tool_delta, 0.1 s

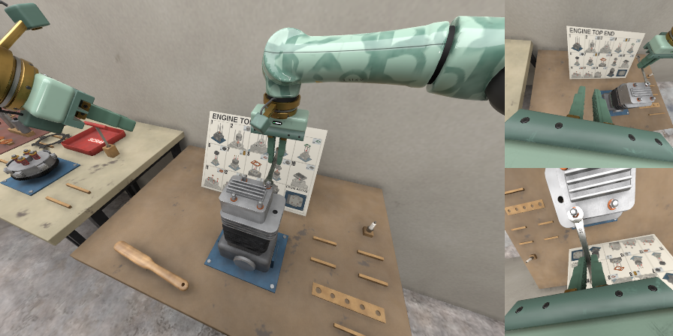R 56 283 358, 0 100 1, -95 0 30, 10. L -235 164 312, 40 70 58, 82 0 -57, 15. Base. Head 0 41. Camera 569, 0 66 75, 100 0 0

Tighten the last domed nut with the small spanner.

R501495500500499507490 L500500500 B500500500
